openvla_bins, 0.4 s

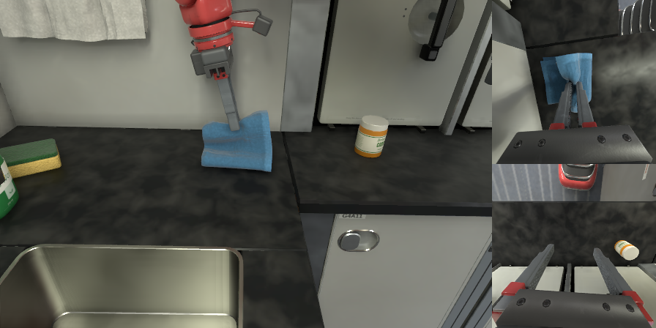R 448 -139 526, -2 85 52, -100 -7 6, 80. L -21 -78 589, 20 82 53, -3 55 -84, 9. Camera 324, 3 -85 -53

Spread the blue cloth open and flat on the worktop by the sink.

128 128 128 128 128 128 255 122 155 91 137 162 90 23
